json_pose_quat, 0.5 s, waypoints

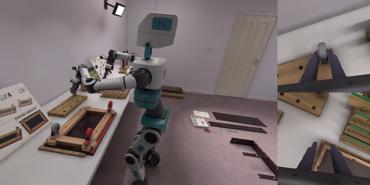R 485 -57 169, 31 15 -94, 43 -90 0, 40. L 701 95 77, 50 -1 -86, -2 -100 0, 28. Base. Camera -173 984 569, 26 -88 -39, -95 -31 6
{"right": {"position": [0.485, -0.057, 0.169], "rotation": [0.040, -0.960, -0.219, -0.171], "gripper": 0.040}, "left": {"position": [0.701, 0.095, 0.077], "rotation": [0.002, 0.966, -0.008, 0.260], "gripper": 0.028}, "base": [0.000, 0.000, 0.000]}

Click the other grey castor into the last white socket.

{"left": {"position": [0.655, 0.124, 0.106], "rotation": [0.039, 0.957, -0.136, 0.254], "gripper": 0.000}}
